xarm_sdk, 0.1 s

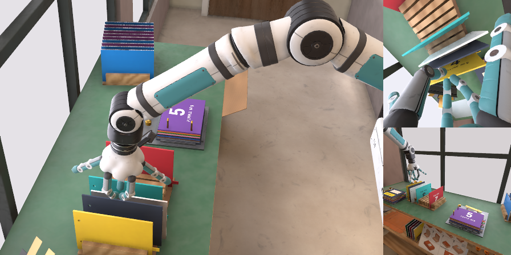R 747 98 207, 11 -5 -99, -16 98 -6, 12, tips 0 -14 146, 113 -37 129, 8 11 146, -8 11 146, -113 -37 129. Base. Camera 462 920 1076, 11 -78 -61, -98 -19 6
arm.set_servo_cartesian([747.1, 97.6, 207.0, -176.3, 5.8, -170.1])
arm.set_gripper_position(62)
arm.move_thumb(0.0, -14.0, 146.5)
arm.move_index(113.2, -36.8, 128.9)
arm.move_middle(8.3, 11.1, 146.5)
arm.move_ring(-7.9, 10.9, 146.5)
arm.move_little(-113.1, -37.0, 128.9)
base.move(0.0, 0.0, 0.0)

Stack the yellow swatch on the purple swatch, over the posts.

arm.set_servo_cartesian([751.3, 125.8, 191.2, -178.7, 1.9, -175.2])
arm.set_gripper_position(61)
arm.move_thumb(0.0, -13.3, 146.5)
arm.move_index(113.9, -37.1, 127.9)
arm.move_middle(7.7, 11.0, 147.0)
arm.move_ring(-8.6, 10.4, 146.2)
arm.move_little(-113.8, -37.2, 128.0)
base.move(0.0, -0.2, 0.0)
